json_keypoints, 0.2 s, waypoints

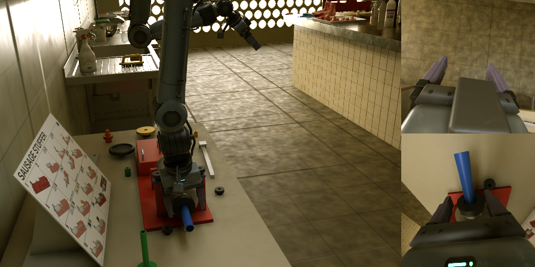R 22 -522 73, 11 15 -98, -99 0 -11, 74. L 466 275 347, 64 6 -77, -3 -99 -10, 94. Base. Camera -102 -1440 643, 17 91 -37, 98 -20 -4
{"right": {"points": [9.3, -540.2, 190.8, 69.0, -522.0, 78.0, -24.7, -522.3, 67.7]}, "left": {"points": [389.4, 268.0, 438.7, 464.4, 218.0, 341.1, 468.0, 331.4, 352.4]}, "base": [0.0, 0.0, 0.000]}

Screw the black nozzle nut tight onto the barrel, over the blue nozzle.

{"right": {"points": [-26.5, -535.6, 183.6, 63.6, -523.0, 92.3, -23.1, -523.1, 55.3]}, "left": {"points": [389.4, 268.1, 438.9, 464.5, 218.2, 341.3, 468.0, 331.6, 352.6]}, "base": [0.0, 0.1, 0.000]}
